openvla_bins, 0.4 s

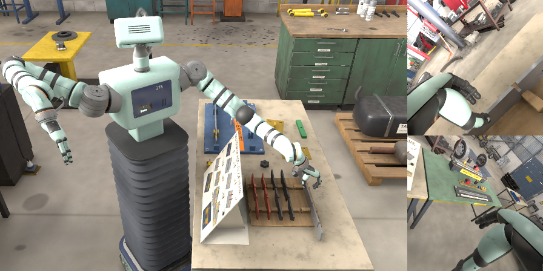R -456 57 1176, 0 82 57, 58 47 -67, 81, tips 13 -10 103, 18 89 104, 3 90 105. L 461 221 1562, 0 82 57, -100 -1 0, 28, tips 13 -19 105, 18 -60 105, 3 -60 105. Base. Camera 1151, 0 -82 -57

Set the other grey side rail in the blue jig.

128 128 128 128 128 128 255 128 128 128 128 128 128 128 128 128 130 136 137 128 128 128 90 128 128 128 128 128 128 128 128 128 128 128 128
